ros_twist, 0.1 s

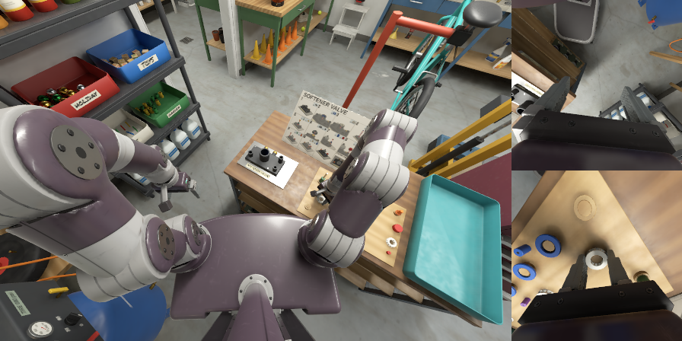R 289 -343 27, -1 0 -100, 90 43 0, 38. L 235 247 281, 0 0 -100, 0 100 0, 94. Base. Camera 7 -3 858, 48 -1 -88, -3 -100 0

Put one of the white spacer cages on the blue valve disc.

right_twist: {linear: {x: 0.039, y: 0.044, z: 0.076}, angular: {x: 0.01, y: 0.02, z: 0.09}}
right_gripper: {position: 0.035}
left_twist: {linear: {x: 0.000, y: 0.000, z: 0.000}, angular: {x: 0.00, y: 0.00, z: 0.00}}
left_gripper: {position: 0.094}
cmd_vel: {linear: {x: 0.000, y: 0.000}, angular: {z: 0.00}}
